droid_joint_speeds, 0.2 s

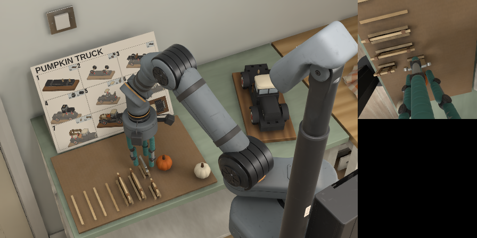R joints -50 38 48 100 -10 37 -108, 539 201 77, -1 0 -100, 94 35 -1, 40. Torso joints 830. Base. Camera -516 731 1519, 58 -36 -73, -55 -83 -2

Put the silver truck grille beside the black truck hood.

[-0.22, 0.29, 0.06, -0.12, -0.02, 0.06, -0.09, 0.80, -0.002, 0.000, 0.000, 0.00]
